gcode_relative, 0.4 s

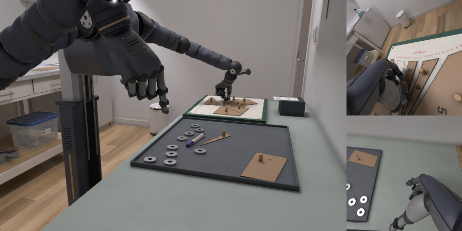R 426 -456 255, -26 48 -84, 88 -23 -41, 72, tips 15 -12 123, 15 106 124, 6 44 75, -10 40 66, -21 39 60. L 390 645 23, 0 0 -100, 67 -74 0, 2, tips 17 -34 106, 18 -57 108, 6 -43 72, -10 -40 64, -22 -40 58. Base. Camera 687 -977 363, -34 90 -26, 94 35 0

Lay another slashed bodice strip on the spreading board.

T2 G91 G1 X-0.6 Y0.1 Z6.4 A1.0 B0.9 C-0.2 S0.3
T2 M100 (ring) 0.0 -1.0 -1.0
